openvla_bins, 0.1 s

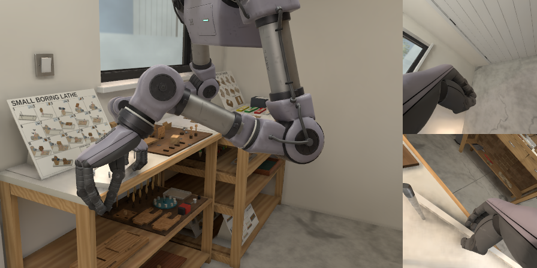R -260 113 1371, -33 90 29, 93 36 -8, 26, tips 15 26 124, 22 67 126, 5 67 125, -13 68 122, -33 69 110. L -168 120 627, 3 99 10, 97 -6 25, 0, tips 15 -41 124, 21 -52 126, 5 -50 125, -11 -51 122, -29 -52 109. Base. Camera 493, 4 -97 -25

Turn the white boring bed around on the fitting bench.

128 128 128 128 128 128 65 128 128 128 128 126 128 128 127 128 128 127 128 128 127 128 128 128 128 128 128 128 0 128 128 128 128 128 128 128 128 128 128 128 128 128 128 128 128 128 128
